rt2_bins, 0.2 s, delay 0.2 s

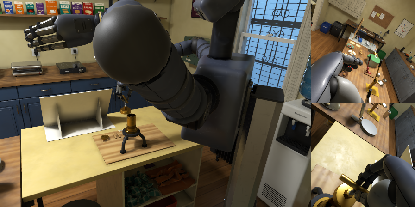R 536 -187 308, 0 0 -100, 67 74 0, 6, tips 15 36 124, 23 58 125, 6 58 125, -10 43 56, -22 41 51. L 435 308 681, 92 -14 -37, -19 -98 -9, 96, tips 15 12 123, 21 -106 124, 4 -106 125, -13 -107 122, -28 -104 102. Base. Camera -84 744 760, 39 -83 -39, -89 -45 4

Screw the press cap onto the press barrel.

0 125 125 126 128 128 128 255 128 128 128 128 128 128 128 128 128 128 128 128 128 128 128 128 128 128 128 128 128 0 128 128 128 128 128 128 128 128 128 128 128 128 128 128 128 128 128 128
